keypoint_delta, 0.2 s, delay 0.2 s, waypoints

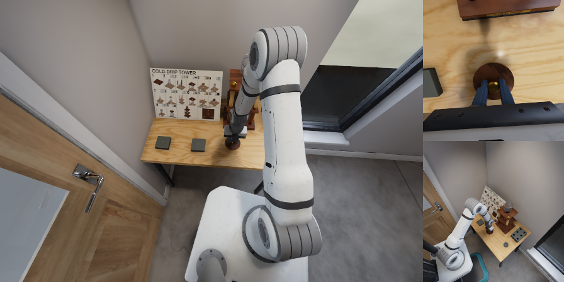R 119 775 467, 0 100 0, 100 0 -8, 23. Camera 844, 0 85 52, 100 0 0

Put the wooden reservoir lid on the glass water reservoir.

R507396518505500497496499498
